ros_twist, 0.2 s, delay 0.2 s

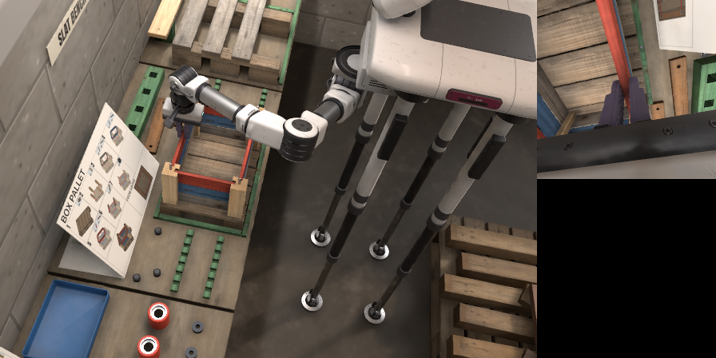R 698 179 211, 0 0 -100, 100 1 0, 9. Base. Camera 413 1268 1583, 0 -59 -81, -98 -17 12

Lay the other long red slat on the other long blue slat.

twist: {linear: {x: 0.003, y: 0.001, z: 0.000}, angular: {x: -0.01, y: 0.03, z: 0.00}}
gripper: {position: 0.049}
cmd_vel: {linear: {x: 0.000, y: 0.000}, angular: {z: 0.00}}
